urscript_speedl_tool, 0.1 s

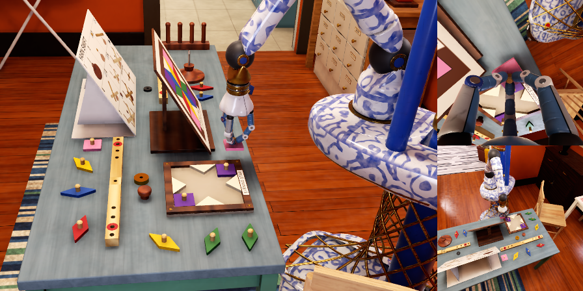R 76 755 1227, 0 100 1, 57 1 -82, 9, tips 0 -14 145, 11 6 145, -10 6 145. Base. Camera 834, 2 54 84, 100 -4 0

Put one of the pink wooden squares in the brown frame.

speedl(in_tool([-0.163, 0.219, -0.019, 0.00, 0.00, 0.00]), a=5)
rq_move(255)
set_thumb([0.000, 0.000, 0.000])
set_index([0.000, 0.000, 0.000])
set_middle([0.000, 0.000, 0.000])
set_base([0.000, 0.000, 0.00])
